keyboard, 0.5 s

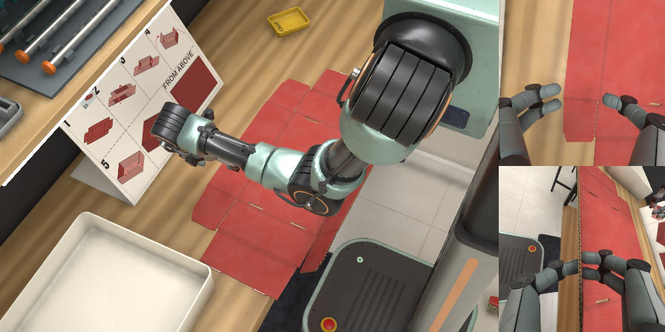R 221 1156 811, -70 60 -37, -71 -59 39, 0, tips 0 -9 129, 12 6 131, -12 6 130. L -130 1120 777, 27 93 25, 89 -14 -43, 52, tips 0 35 133, 12 -34 134, -12 -35 134. Base. Camera 1202, -4 82 56, 100 5 0

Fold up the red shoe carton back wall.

R> d4 f10 s2 i3 j5 L> f1
